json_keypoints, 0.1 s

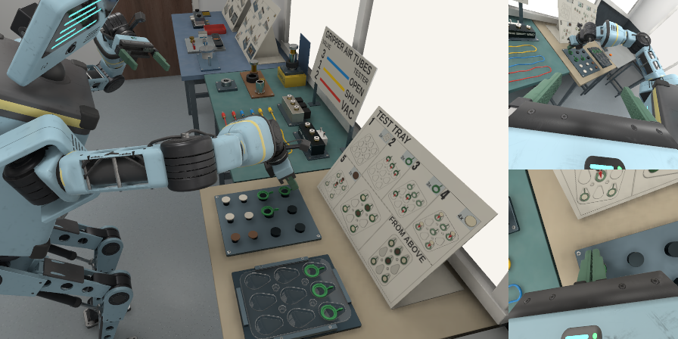R 684 -288 31, 42 -12 -90, -28 -96 0, 1. L 396 112 297, 30 -89 -35, -84 -42 35, 110. Base. Camera 238 -961 735, 33 70 -63, 91 -42 0
{"right": {"points": [633.1, -273.5, 139.1, 686.6, -278.2, 31.2, 680.7, -298.7, 31.3]}, "left": {"points": [360.0, 219.1, 338.9, 341.0, 85.3, 319.8, 450.4, 139.4, 275.0]}, "base": [0.0, 0.0, 0.000]}

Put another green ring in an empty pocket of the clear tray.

{"right": {"points": [629.4, -281.4, 147.2, 682.9, -286.5, 39.4, 677.1, -306.1, 39.5]}}
